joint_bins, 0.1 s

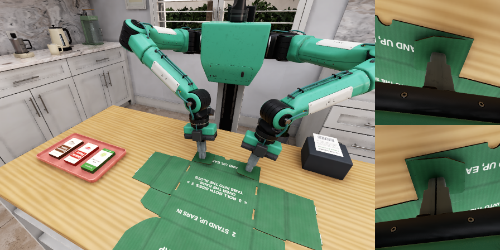R joints 101 15 -121 92 94 -50 76, 616 1 21, 16 17 -97, 1 98 18, 0. L joints 93 40 -110 98 88 -58 55, 623 172 21, 14 -18 -97, 8 98 -17, 0. Torso joints 555. Base. Camera 1108 123 471, -79 -29 -53, -35 94 0

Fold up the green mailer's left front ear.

131 131 126 140 121 128 140 12 128 129 127 138 122 128 137 0 128 128 128 128
